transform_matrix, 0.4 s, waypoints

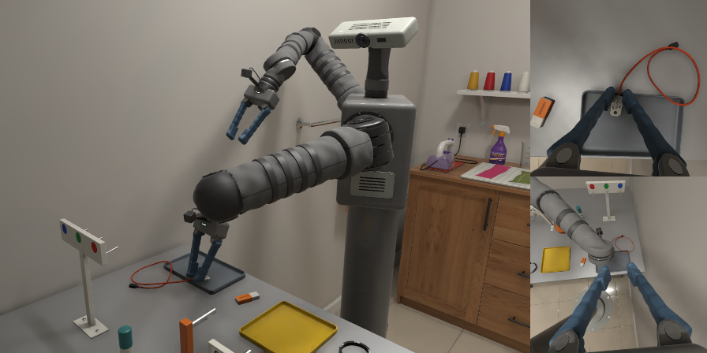R 401 64 385, 38 50 -78, 88 -44 15, 33. L 461 261 33, 21 33 -92, 84 -54 0, 16. Camera 49 1190 593, 22 -94 -27, -97 -24 1
right matrix: 0.272 0.884 0.381 0.401 0.742 -0.445 0.502 0.064 0.613 0.146 -0.776 0.385; gripper: 0.033
left matrix: 0.493 0.845 0.209 0.461 0.777 -0.535 0.331 0.261 0.392 -0.001 -0.920 0.033; gripper: 0.016

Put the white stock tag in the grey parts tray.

right matrix: 0.271 0.884 0.381 0.401 0.742 -0.444 0.503 0.063 0.614 0.147 -0.776 0.386
left matrix: 0.479 0.852 0.210 0.460 0.784 -0.523 0.334 0.260 0.395 0.005 -0.919 0.029; gripper: 0.031
